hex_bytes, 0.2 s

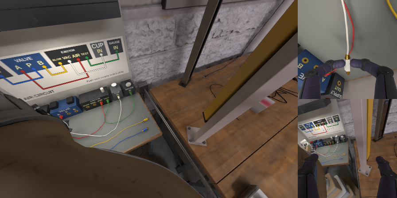R 331 127 12, -49 44 76, 87 27 41, 126, tips 0 -74 146, 0 74 147. L -508 588 226, -26 95 17, -14 13 -98, 8, tips 0 13 130, 0 -12 130. Base. Head 27 51. Camera 671, 0 78 63, 100 0 0

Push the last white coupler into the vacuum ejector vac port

8008008008008008000008008008008008008008B06A07D686B7F79C3FFF8007F37F480080D7F3800800800800800
